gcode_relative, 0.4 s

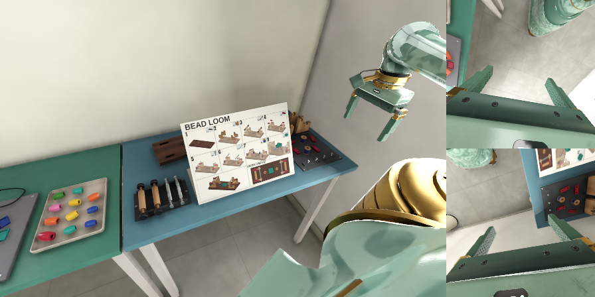R 182 -673 305, -1 -1 -100, 92 -40 0, 110. L 341 312 310, -6 0 -100, -99 16 6, 110. Base. Head -42 41. Camera 100 -54 626, 56 -50 -66, -66 -75 0

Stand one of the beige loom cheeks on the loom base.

M100 (base) 35.2 -38.6 0.4
